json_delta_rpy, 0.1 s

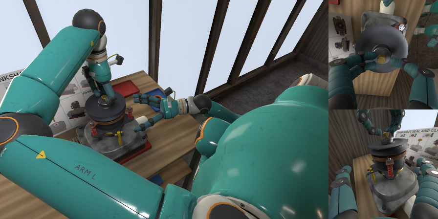R 423 38 228, 63 77 -10, 76 -64 -10, 126, tips 0 -82 142, 12 80 143, -12 80 143. L 499 105 284, 0 0 -100, -100 10 0, 26, tips 0 22 129, 12 -21 131, -12 -21 130. Base. Camera 72 326 708, 44 -55 -71, -74 -67 7

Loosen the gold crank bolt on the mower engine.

{"left": {"position": {"x": -0.2, "y": -0.3, "z": 0.3}, "rotation": {"roll": 0.1, "pitch": 0.1, "yaw": -0.5}}}
